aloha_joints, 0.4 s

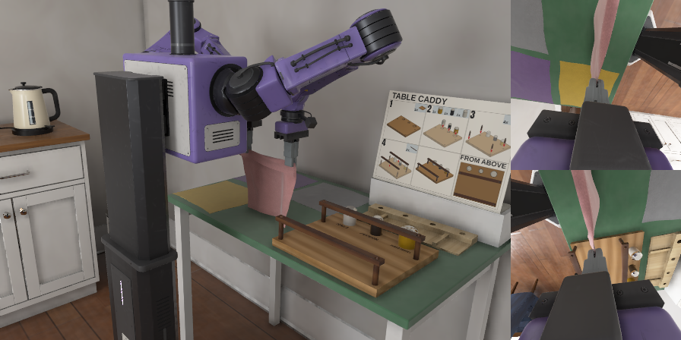R joints 132 46 47 142 -58 -74 14, 314 -147 216, 0 0 -100, 100 -1 0, 2. L joints 123 27 60 132 -55 -72 23, 316 54 217, 0 0 -100, -100 1 0, 2. Torso joints 828. Base. Camera -597 -981 567, 65 70 -29, 74 -68 1
[2.147, 0.463, 1.048, 2.297, -0.962, -1.259, 0.396, 0.02, 2.297, 0.803, 0.827, 2.471, -1.021, -1.295, 0.240, 0.02, 0.828, 0.000, 0.000, 0.000]

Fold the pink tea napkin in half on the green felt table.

[2.149, 0.466, 1.053, 2.291, -0.950, -1.267, 0.390, 0.03, 2.304, 0.804, 0.832, 2.466, -1.005, -1.303, 0.235, 0.03, 0.829, 0.000, 0.000, -0.001]
